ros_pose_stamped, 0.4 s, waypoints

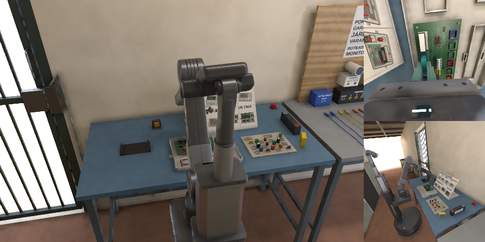R 544 -65 888, 0 0 -100, -100 -1 0, 11. Base. Camera -721 185 1771, 84 -12 -53, -16 -99 -3
pose: {position: {x: 0.5443, y: -0.0652, z: 0.8875}, orientation: {x: 0.710, y: -0.705, z: -0.002, w: 0.002}}
gripper: {position: 0.0107}
base: {forward: 0.0000, left: 0.0000, turn_left: 0.000}

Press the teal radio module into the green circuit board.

pose: {position: {x: 0.5443, y: -0.0662, z: 0.8729}, orientation: {x: 0.710, y: -0.705, z: -0.002, w: -0.004}}
gripper: {position: 0.0000}
base: {forward: 0.0000, left: -0.0002, turn_left: 0.000}
